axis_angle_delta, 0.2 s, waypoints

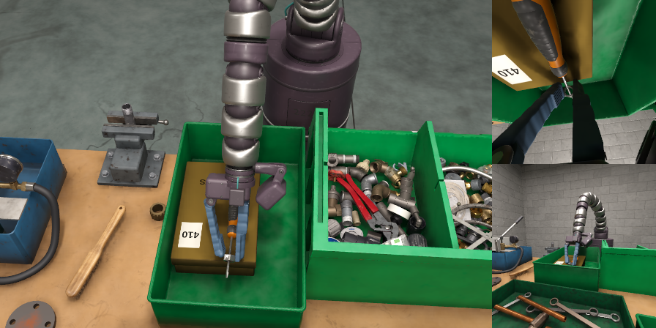R 672 -173 103, 55 -2 -84, 3 100 0, 24. Camera 1275 -99 1127, -65 -5 -76, -7 100 -1

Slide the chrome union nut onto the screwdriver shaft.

position: -1.6 0.1 -0.2; rotation: -0.05 1.00 -0.01 3.1; gripper: 0.0
